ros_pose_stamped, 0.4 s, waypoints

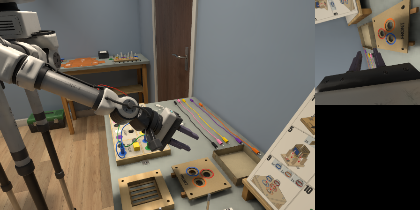R 679 -423 929, 82 -11 -56, -56 0 -83, 34. Base. Camera 455 -869 1285, 25 87 -43, 96 -28 -3
pose: {position: {x: 0.6795, y: -0.4235, z: 0.9294}, orientation: {x: -0.606, y: 0.642, z: -0.366, w: 0.294}}
gripper: {position: 0.0337}
base: {forward: 0.0000, left: 0.0000, turn_left: 0.000}

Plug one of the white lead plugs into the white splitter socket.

pose: {position: {x: 0.7633, y: -0.3549, z: 0.9828}, orientation: {x: -0.687, y: 0.472, z: -0.422, w: 0.358}}
